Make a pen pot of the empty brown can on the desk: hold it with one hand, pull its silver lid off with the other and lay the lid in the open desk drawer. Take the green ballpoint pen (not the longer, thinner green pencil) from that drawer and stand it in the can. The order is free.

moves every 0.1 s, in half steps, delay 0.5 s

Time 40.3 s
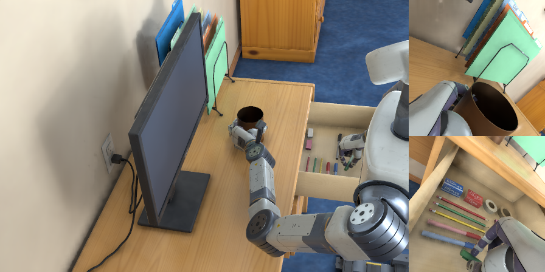C542 R596849588498600501414498552000t515535625i516556626m506544565r490542558l478541553e682776532 L513806598540531586591500458080t516500624i521405625m504405625r487405622l472407608e516783465

R508388500478498511500e491516479
R506386500477498510500e480532490
R499386502474498512500e468546510
R490390506471498515500e469540539
R472396511469496516500e478520573
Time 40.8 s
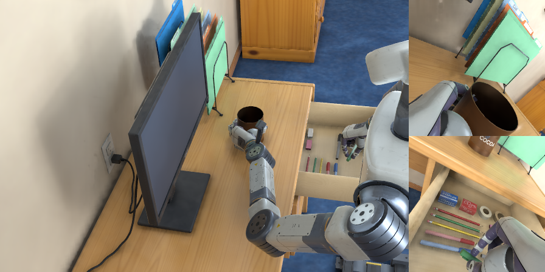C542 R598832588492599490414499551000t515535625i516555626m506544565r490542558l478541553e683774528 L513806598540531586591500457080t516500624i521405625m504405625r487405622l472407608e516783465

R457406515464496517500
R439422519464498517500
R428434522464498519500
R420448522464498517500 Lt501455494i500526500m499515499r501508500
R417454523464498517500
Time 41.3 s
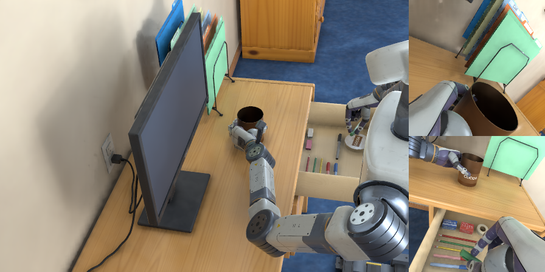C542 R596804588481593468413500550000t515535625i516555626m506544565r490542558l478541553e678782533 L513806598540531586591500458080t516500624i521405625m504405625r487405622l472407608e516783465

R415458523464498519500
R413458522466498520500
R413460522466498518500
R411458522466498518500
R414460520464500519500
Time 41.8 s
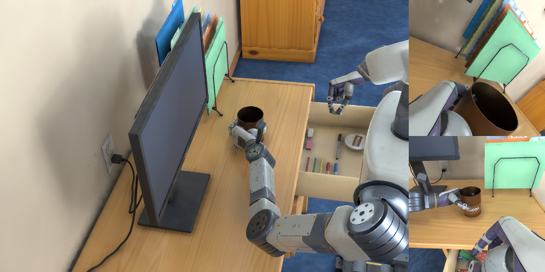C542 R577787592469574441412502548000t515535625i516555626m506544565r490542558l478541553e669782558 L513806599540531586591500458080t516501624i521406625m504405625r488405621l472407608e516783465

R414460520464500519500e441500550
R412460520464498519500
R412460520466498518500
R412460520466500518500
R412460518466500518500t502508498i501494498
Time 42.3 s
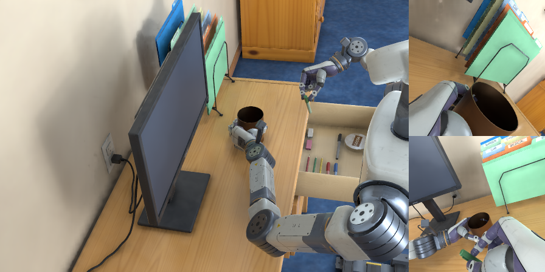C542 R554775597461547421411502545000t515535625i516555626m506544565r490542558l478541553e654782575 L513806599540531586591500458080t516501624i521406625m504405625r488405621l472407608e516783465

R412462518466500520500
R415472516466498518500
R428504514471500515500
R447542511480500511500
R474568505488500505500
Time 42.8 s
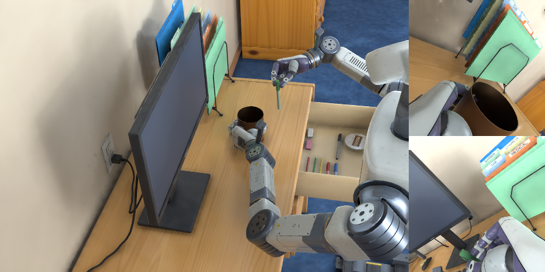C542 R532763601458514411410501543000t515535625i516556626m506544565r490541558l478541553e636783586 L513806599540531586591500458080t516501624i521406625m504405625r488405621l472407608e516783465

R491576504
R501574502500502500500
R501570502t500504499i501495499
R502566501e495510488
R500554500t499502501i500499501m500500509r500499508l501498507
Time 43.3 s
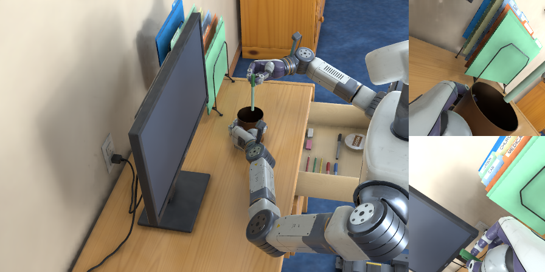C542 R516767605459489410409500542000t515535625i516556626m506544565r490542558l478541553e617790584 L513806598540531586591500458080t516501624i521406625m504405625r488405621l472407608e516783465

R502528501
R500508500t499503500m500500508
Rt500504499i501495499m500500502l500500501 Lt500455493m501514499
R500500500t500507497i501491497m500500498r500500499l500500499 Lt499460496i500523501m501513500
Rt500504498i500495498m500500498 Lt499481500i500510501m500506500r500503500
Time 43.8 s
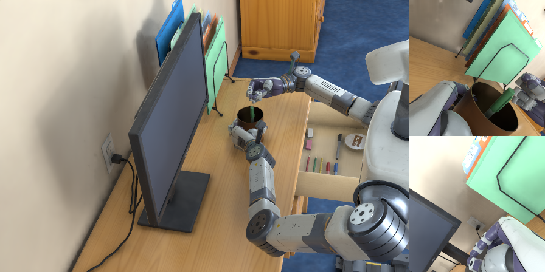C542 R516784605458489410409500542000t516539624i517552625m506544567r490541559l478540554e616794580 L513806598540531586591500458080t516501624i521406625m504405625r488405621l472407608e516783465

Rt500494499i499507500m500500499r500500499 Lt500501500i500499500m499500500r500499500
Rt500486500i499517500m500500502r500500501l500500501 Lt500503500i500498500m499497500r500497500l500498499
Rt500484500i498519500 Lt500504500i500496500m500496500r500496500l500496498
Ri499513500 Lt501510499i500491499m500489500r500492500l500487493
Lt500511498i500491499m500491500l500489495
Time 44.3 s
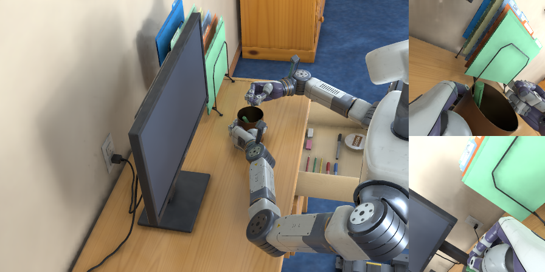C542 R516785605458489410409500542000t515540624i517551625m506544572r490540565l479539559e615794580 L513806598540531586591500458081t515501624i521405625m504405625r488404621l472407608e516783465

Lt500506499m500494500r500494500l500494497
Li500499500
Lr500498500l499500500
Ll500499500
R503482505 L493494481t500499500
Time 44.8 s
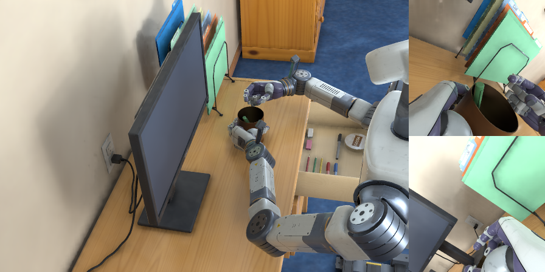C542 R516785605458489410409500542017t515524624i515569625m506544574r490540566l479539560e615794580 L513806599540531586591500457096t516512623i521395624m503395626r488397621l472397603e516783465

R505458512 L480484457
R515438529 L468474435
R522432547 L464464426e437482427
R528436559 L464456426e435472427
R527444561 L467450429e440464430
R524456550 L472454441
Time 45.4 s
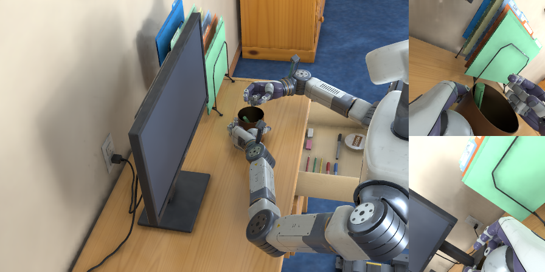C542 R517781606458489410409500542018t515523624i515569625m506544574r490540566l479539560e616793581 L512805595540531586591500458096t515512623i521394624m504394626r488393621l473397603e513783461

R519464536 L478462457
R511480522 L488476476
R503492511 L496490491
hold
hold
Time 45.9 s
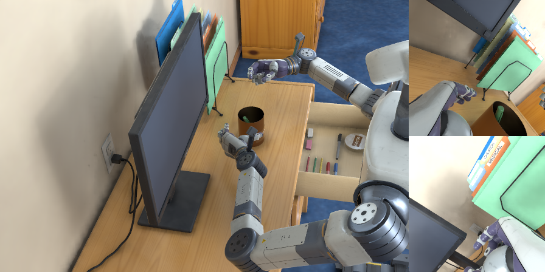C542 R522767618458489410409500542018t515523624i515569625m506544574r490540566l479539560e616785589 L504795578540531586591500458096t515512623i521394624m504394626r488393621l473397603e499777443

L498500499
hold
hold
hold
L498500499
